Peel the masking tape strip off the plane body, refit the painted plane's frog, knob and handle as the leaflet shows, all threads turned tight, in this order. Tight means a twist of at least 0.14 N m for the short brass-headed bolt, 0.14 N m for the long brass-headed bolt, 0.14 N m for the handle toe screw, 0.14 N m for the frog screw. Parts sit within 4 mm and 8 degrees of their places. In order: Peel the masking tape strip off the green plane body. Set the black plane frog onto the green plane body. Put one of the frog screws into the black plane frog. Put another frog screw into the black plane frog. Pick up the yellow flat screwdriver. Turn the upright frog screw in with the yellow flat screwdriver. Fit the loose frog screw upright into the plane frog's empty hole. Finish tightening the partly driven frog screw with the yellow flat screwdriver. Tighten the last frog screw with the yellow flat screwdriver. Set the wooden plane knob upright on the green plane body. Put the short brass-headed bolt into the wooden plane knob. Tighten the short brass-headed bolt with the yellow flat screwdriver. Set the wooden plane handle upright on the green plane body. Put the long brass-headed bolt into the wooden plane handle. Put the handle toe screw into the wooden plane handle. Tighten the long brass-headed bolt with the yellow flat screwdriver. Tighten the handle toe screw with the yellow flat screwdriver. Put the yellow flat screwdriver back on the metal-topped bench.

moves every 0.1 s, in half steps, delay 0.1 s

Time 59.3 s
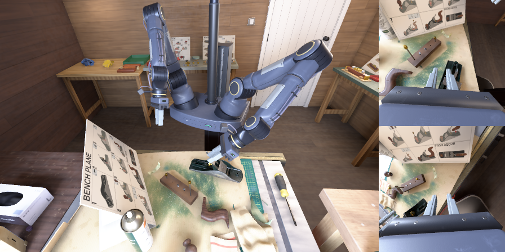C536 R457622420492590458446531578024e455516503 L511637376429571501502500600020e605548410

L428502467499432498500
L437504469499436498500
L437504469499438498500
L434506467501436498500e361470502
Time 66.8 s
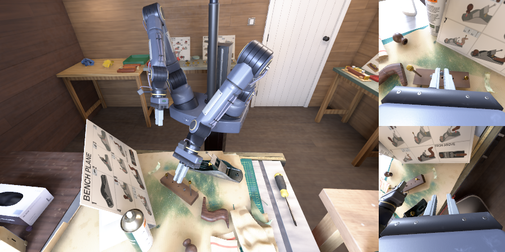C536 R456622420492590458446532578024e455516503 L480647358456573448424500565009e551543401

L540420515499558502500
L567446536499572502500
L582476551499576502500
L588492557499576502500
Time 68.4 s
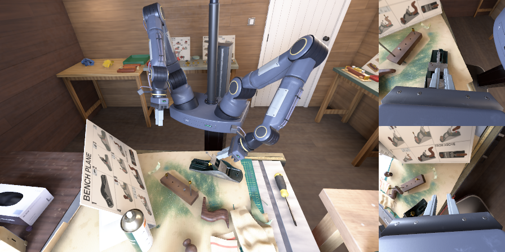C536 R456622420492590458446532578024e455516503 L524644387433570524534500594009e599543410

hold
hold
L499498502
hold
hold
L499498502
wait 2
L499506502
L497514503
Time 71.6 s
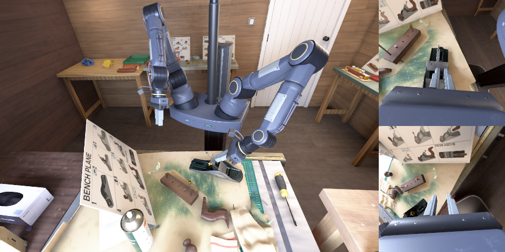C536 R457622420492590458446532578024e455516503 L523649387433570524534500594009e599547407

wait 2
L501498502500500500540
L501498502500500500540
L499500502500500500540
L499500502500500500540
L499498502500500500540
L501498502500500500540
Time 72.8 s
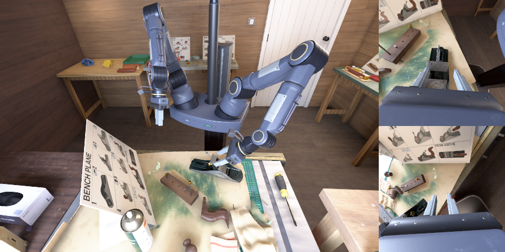C536 R457622420492590458446532578024e455516503 L523649387433570524534500594068e599547406

hold
hold
L499492502498500499506
L498486501496500495500
L494488493494500485500
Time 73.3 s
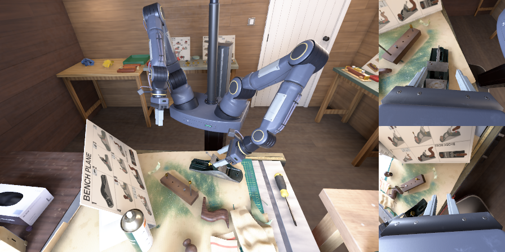C536 R457622420492590458446531578024e455516503 L523648387433570524534501594072e598547407

L490496488491500476500
L490504488491500476500
L494512493495500483500
L497520497
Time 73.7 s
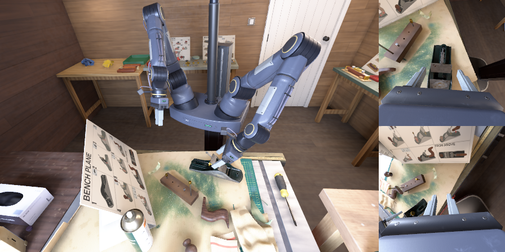C536 R456622420492590458446532578024e455516503 L521648385444580520534500594078e591541408

L500524500
L501516502
hold
hold
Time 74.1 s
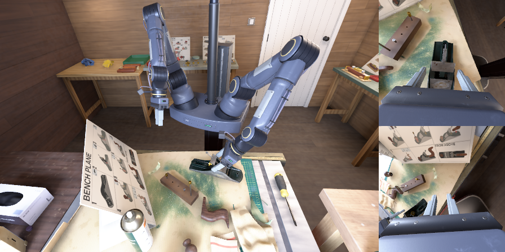C536 R456622420492590458446532578024e455516503 L521652385446582520534500594078e589543405

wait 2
L501498504498500501496
hold
L499498502500500500496
hold
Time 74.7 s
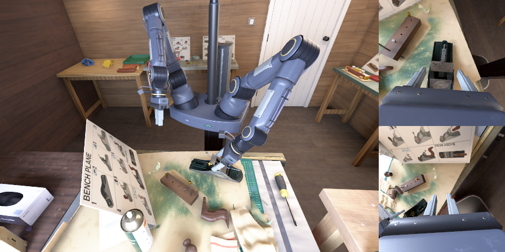C536 R456622420492590458446532578024e455516503 L521652385446582519534500594078e589542406

hold
L501500502
hold
L501498502500500500496
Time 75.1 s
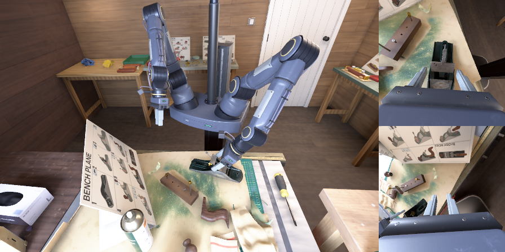C536 R456622420492590458446532578024e455516503 L521652385446582520534500594074e589543405

L501498502
hold
hold
L501498502499500498496
hold
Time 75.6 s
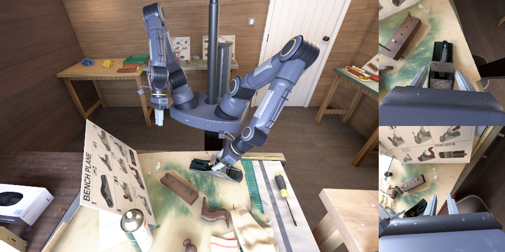C536 R456622420492590458446532578024e455516503 L521652385446582520534500594066e589543405

L499498502500500500496
hold
L501500502498500501496
hold
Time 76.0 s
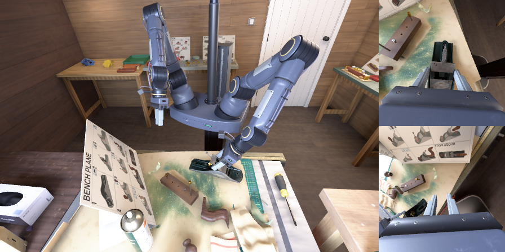C536 R456622420492590458446532578024e455516503 L521652385446582520534500594059e589542405

L501500502500500500496
hold
L501500502500500500496
hold
L501500502500498500505
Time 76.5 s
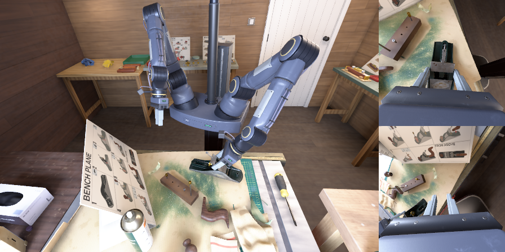C536 R456622420492590458446532578024e455516503 L521652385446582519534500594059e589542406

hold
hold
L501498502
hold
L502498501
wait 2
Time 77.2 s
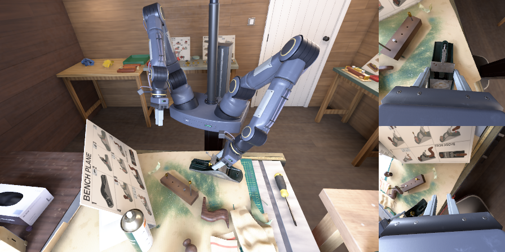C536 R456622420492590458446532578024e455516503 L521652385446582519533500594059e589542406

L499498502
L497498503
L495498504
hold
hold
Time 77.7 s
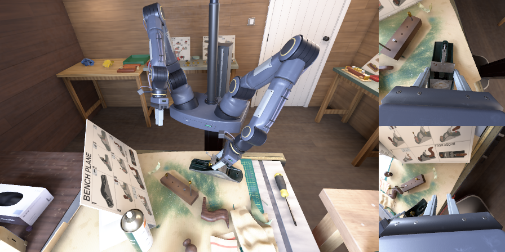C536 R457622420492590458446532578024e455516503 L521652385446582519533500594059e589542406

L501498502
hold
L502498501
hold
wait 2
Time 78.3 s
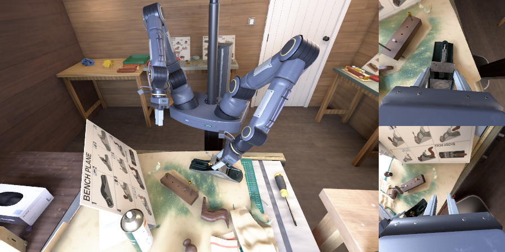C536 R456622420492590458446532578024e455516503 L521652385446582519533500594059e589542406

L501498502500498500500
L502498501500494500500
hold
hold
hold
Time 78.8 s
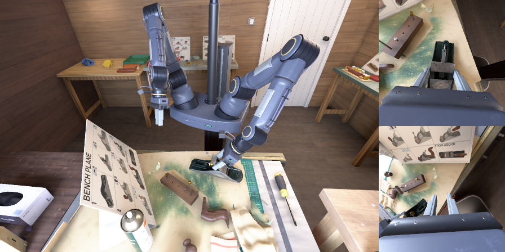C536 R456622420492590458446532578024e455516503 L521652385445582518531500595059e589542406

L499498502500504500500
L497498505500508500500
L495498506500510500500
L495498506500510500500
hold
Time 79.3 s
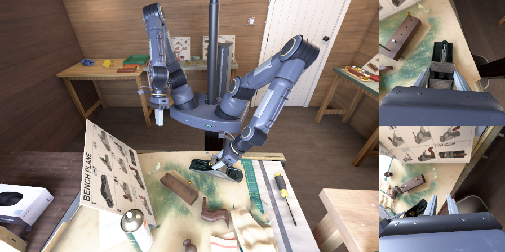C536 R457622420492590458446532578024e455516503 L521652385446582520535500594059e589542405

hold
L501498502500498500500
L502498501500496500500
L502498501500496500500
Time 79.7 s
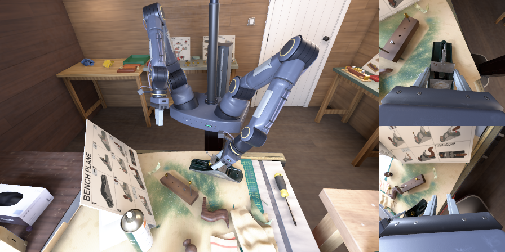C536 R457622420492590458446532578024e455516503 L521652385447582521537500593059e588542405

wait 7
L501500502
L501502502
L501504502
L501498502
hold
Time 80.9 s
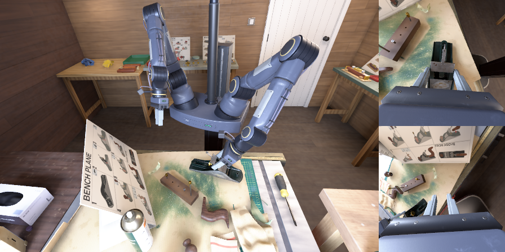C536 R456622420492590458446532578024e455516503 L521652385446582520536500593059e589542405

hold
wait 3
L501498502500500500517
hold
hold
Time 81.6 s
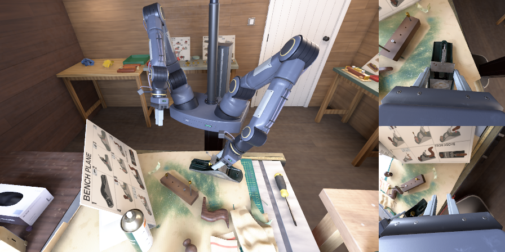C536 R456622420492590458446532578024e455516503 L521652385446582520536500593061e589542405

hold
hold
hold
L501488502500500500504
L499478504499500498500
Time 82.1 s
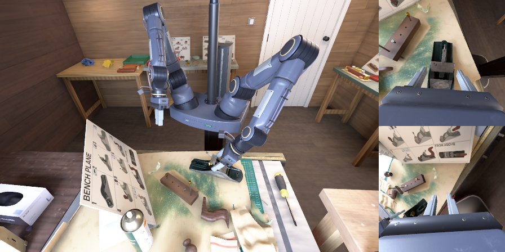C536 R456622420492590458446532578024e455516503 L521652385446582520536500593080e589542405

L499478502495500489500
L501484502492500479500
L500490500487500470500
L502492501485500465500
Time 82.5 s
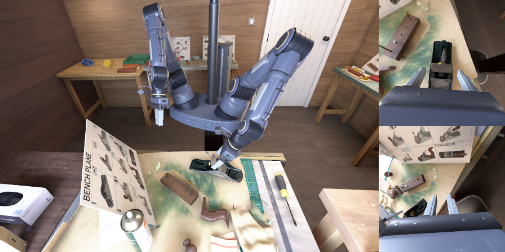C536 R456622420492590458446531578024e455516503 L521648385455587517535500594080e585537409

L502492501484500461500
L502492501485500463500
L502494499489500476500
hold
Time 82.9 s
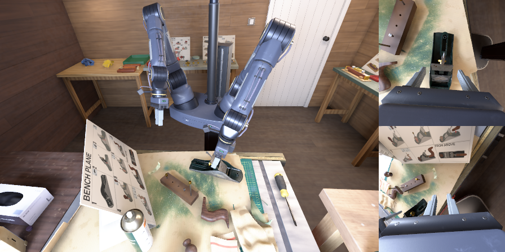C536 R456622420492590458446531578024e455516503 L522647385479597508536500593080e571530414

L502500501
hold
hold
hold
L499500502508500519500
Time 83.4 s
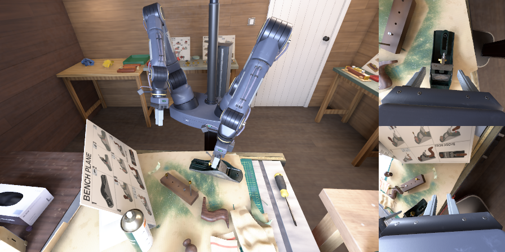C536 R456622420492590458446532578024e455516503 L522647385481598507536500593080e569529415

L497500503515500535500
L499498502519500544500
L497498503517500545500
L498504501513500536500
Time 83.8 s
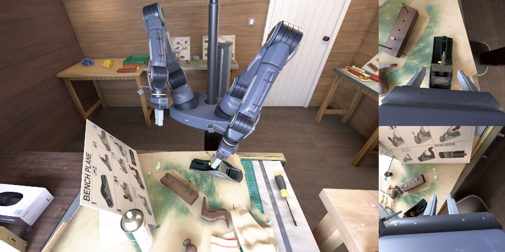C536 R456622420492590458446532578024e455516503 L521647385462591515536500593080e579533412

L500514500509500522500
L501522502
L499524504501500504500
L499516504
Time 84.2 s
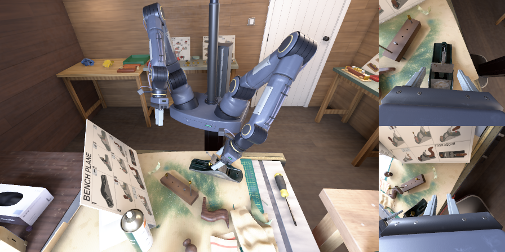C536 R457622420492590458446532578024e455516503 L521650385447582521536500593080e587540407

L501506502
hold
hold
L501498502500500500460
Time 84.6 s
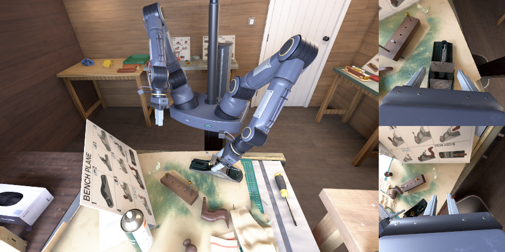C536 R456622420492590458446532578024e455516503 L521652385446582520536500593080e588542405

L501498502500500500460
L499498502500500500460
hold
L501498502500500500460
L501498502500500500490
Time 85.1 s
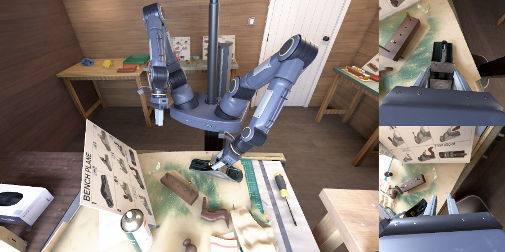C536 R456622420492590458446532578024e455516503 L521652385446582520536500593059e588542405

L501500502500500500490
L501500502500500500490
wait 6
L501496502
L501494502
L499490502
L499486502
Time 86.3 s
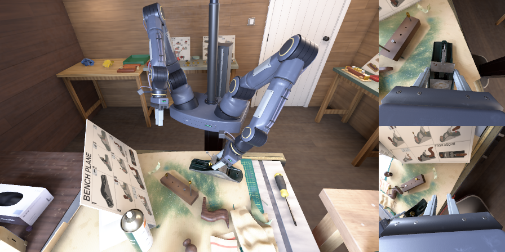C536 R456622420492590458446531578024e455516503 L521652385446582521536500593059e588542406

L499486502
L501498502
hold
hold
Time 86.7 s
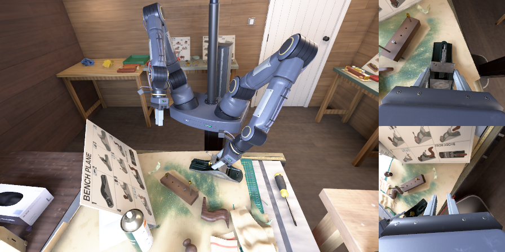C536 R457622420492590458446532578024e455516503 L521652385446582521536500593059e587541406

hold
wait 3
L501500502
hold
L500502500
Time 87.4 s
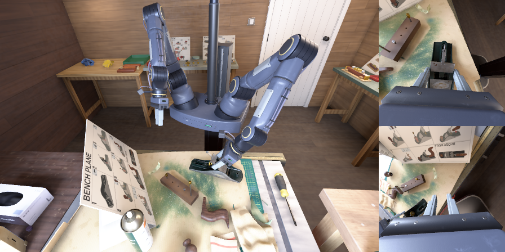C536 R456622420492590458446532578024e455516503 L521652385446582521536500593059e588542406

L498502501
L499502502
L501502502
hold
L501498502
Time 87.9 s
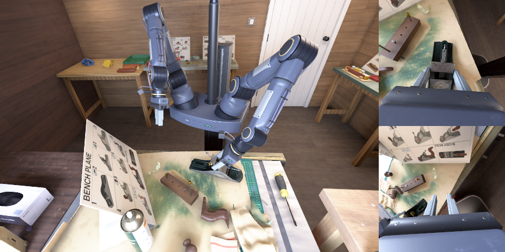C536 R456622420492590458446532578024e455516503 L521652384446582521536500593059e588542405

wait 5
L499496504
hold
hold
L501496502
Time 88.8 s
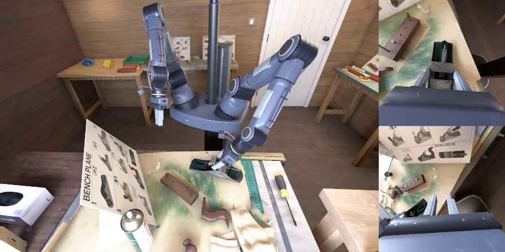C536 R456622420492590458446532578024e455516503 L521652385446582521536500593059e588542405

hold
hold
L501496502500500500517
hold
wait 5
